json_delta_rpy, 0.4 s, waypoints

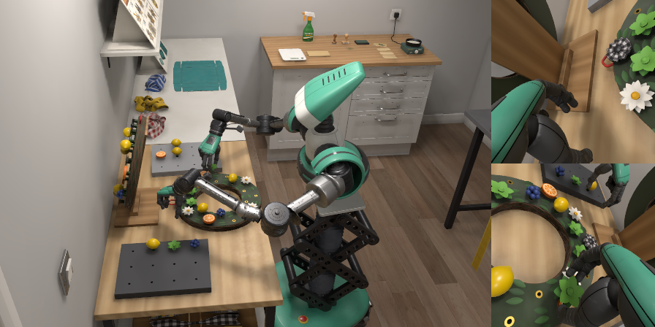R 479 -157 107, 1 -1 -100, 58 82 0, 41, tips 15 18 124, 24 73 125, 6 74 125, -10 43 56, -22 41 51. L 656 120 102, 15 11 -98, -59 81 0, 62, tips 15 -8 124, 23 -86 126, 7 -85 125, -10 -40 66, -21 -39 60. Base. Camera 583 1560 1271, -12 -82 -56, -99 13 2

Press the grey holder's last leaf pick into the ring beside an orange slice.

{"right": {"position": {"x": -13.3, "y": 8.8, "z": -1.2}, "rotation": {"roll": 0.3, "pitch": 0.7, "yaw": 0.7}, "grip": 0.27, "thumb": {"thumb_x": 1.0, "thumb_y": 11.1, "thumb_z": -1.5}, "index": {"index_x": -0.8, "index_y": -5.6, "index_z": -1.0}, "middle": {"middle_x": 0.2, "middle_y": -6.3, "middle_z": -1.1}, "ring": {"ring_x": -0.3, "ring_y": -0.5, "ring_z": 0.1}, "little": {"little_x": 0.6, "little_y": -0.5, "little_z": 0.4}}, "left": {"position": {"x": 44.4, "y": 87.9, "z": -1.3}, "rotation": {"roll": 2.6, "pitch": -3.1, "yaw": -6.9}, "thumb": {"thumb_x": 0.1, "thumb_y": 0.0, "thumb_z": 0.0}, "index": {"index_x": 0.0, "index_y": -0.2, "index_z": 0.0}, "middle": {"middle_x": 0.0, "middle_y": -0.2, "middle_z": 0.0}, "ring": {"ring_x": 0.0, "ring_y": 0.0, "ring_z": 0.2}, "little": {"little_x": 0.5, "little_y": -0.1, "little_z": -0.6}}}
